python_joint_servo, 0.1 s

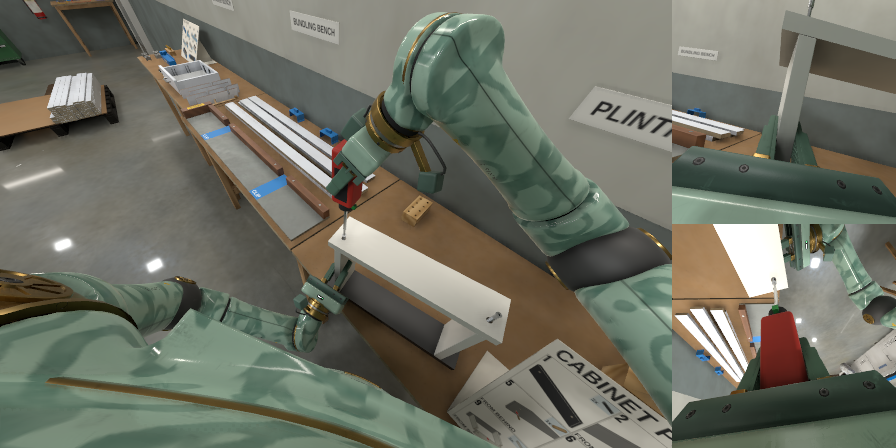R joints 74 0 -56 101 108 -117 51, 388 123 425, 11 50 -86, -97 23 2, 42. L joints 23 29 -91 81 -69 -99 -16, 388 113 145, 90 -21 38, -23 -97 0, 18. Torso joints 464. Base. Head 21 51. Camera 101 27 676, 59 22 -78, 35 -94 0
right.servo_j([1.293, 0.006, -0.972, 1.756, 1.890, -2.045, 0.884])
right.gripper.move(0.042)
left.servo_j([0.395, 0.504, -1.580, 1.414, -1.208, -1.725, -0.287])
left.gripper.move(0.018)
torso.move(0.464)
base.move(0.000, 0.000, 0.000)
head.move(0.361, 0.889)

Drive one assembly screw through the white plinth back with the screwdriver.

right.servo_j([1.280, 0.006, -0.982, 1.757, 1.863, -2.038, 0.897])
right.gripper.move(0.032)
left.servo_j([0.395, 0.504, -1.580, 1.416, -1.208, -1.725, -0.289])
left.gripper.move(0.000)
